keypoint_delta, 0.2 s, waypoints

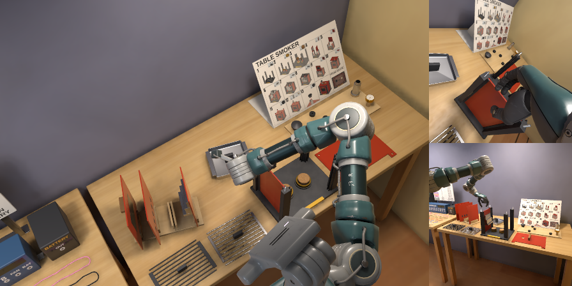R 42 1220 771, 6 99 10, 55 -12 83, 30, tips 14 24 124, 24 70 125, 6 69 125, -10 40 66, -21 39 59. Base. Camera 1477, -7 81 59, 100 9 0

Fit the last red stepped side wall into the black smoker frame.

R486499498499499492487499509t500499501i500500500m500500501r500500500l500500500 B500500500
